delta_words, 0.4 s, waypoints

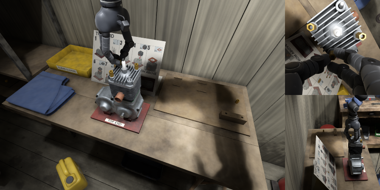R -94 302 472, -1 100 0, -85 -1 -53, 0, tips 0 -14 176, 15 11 178, -15 0 174. Base. Camera 606, 0 74 68, 100 0 0

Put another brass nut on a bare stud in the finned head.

R right 5 cw 46t500512495i500482491m500498499 B500500500
